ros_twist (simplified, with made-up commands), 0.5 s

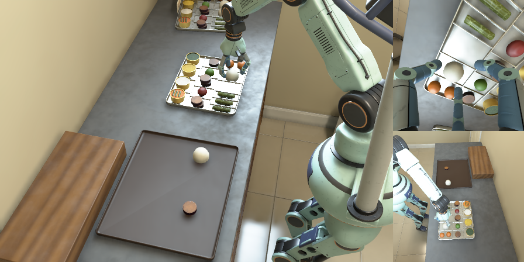R 471 -267 67, 0 0 -100, 99 16 0, 66, tips 0 -42 147, 35 21 147, -36 20 146. Base. Camera 55 933 1067, 29 -62 -73, -91 -42 -1

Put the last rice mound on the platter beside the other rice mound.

twist: {linear: {x: -0.029, y: 0.222, z: 0.014}, angular: {x: 0.00, y: 0.00, z: 0.00}}
gripper: {position: 0.070}
thumb: {thumb_x: 0.000, thumb_y: 0.000, thumb_z: 0.000}
index: {index_x: 0.000, index_y: 0.000, index_z: 0.000}
middle: {middle_x: 0.000, middle_y: 0.000, middle_z: 0.000}
cmd_vel: {linear: {x: 0.000, y: 0.000}, angular: {z: 0.000}}
